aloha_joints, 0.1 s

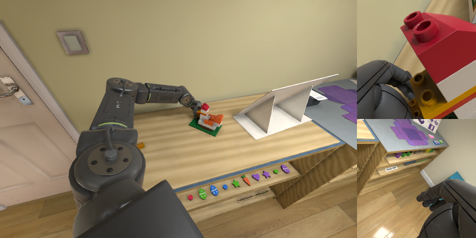R joints -10 123 19 108 104 -53 32, 503 -349 337, 0 0 -100, 100 0 0, 81, tips 13 -10 103, 18 89 104, 3 90 105, -11 90 102, -24 88 86. L joints 74 75 -96 76 79 -29 37, 553 517 40, 9 -19 -98, -92 -40 -1, 26, tips 13 -19 104, 20 -57 106, 5 -58 105, -8 -35 47, -18 -35 43. Torso joints 675. Base. Head 55 42. Camera 100 69 572, 43 61 -67, 82 -58 0
[1.284, 1.310, -1.678, 1.331, 1.381, -0.511, 0.647, 0.32, 0.013, -0.019, 0.104, 0.020, -0.057, 0.106, 0.005, -0.058, 0.105, -0.008, -0.035, 0.047, -0.018, -0.035, 0.043, -0.181, 2.143, 0.323, 1.884, 1.808, -0.917, 0.561, 1.00, 0.013, -0.010, 0.103, 0.018, 0.089, 0.104, 0.003, 0.090, 0.105, -0.011, 0.090, 0.102, -0.024, 0.088, 0.086, 0.675, 0.000, 0.000, 0.000, 0.957, 0.733]

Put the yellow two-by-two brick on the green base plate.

[1.281, 1.306, -1.680, 1.328, 1.380, -0.507, 0.648, 0.14, 0.016, -0.049, 0.093, 0.018, -0.041, 0.100, 0.005, -0.044, 0.100, -0.009, -0.035, 0.047, -0.018, -0.035, 0.043, -0.182, 2.145, 0.324, 1.883, 1.809, -0.917, 0.561, 1.00, 0.013, -0.010, 0.103, 0.018, 0.089, 0.104, 0.003, 0.090, 0.105, -0.011, 0.090, 0.102, -0.024, 0.088, 0.086, 0.674, 0.000, 0.000, 0.000, 0.957, 0.733]
